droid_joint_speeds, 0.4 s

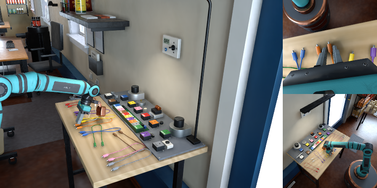R joints 1 13 98 8 93 17, 678 22 30, -40 14 -91, 33 94 0, 20. Camera -128 -1201 802, 70 61 -38, 66 -75 2

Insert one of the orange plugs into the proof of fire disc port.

[0.00, 0.00, 0.02, 0.00, -0.02, 0.00, 0.81]
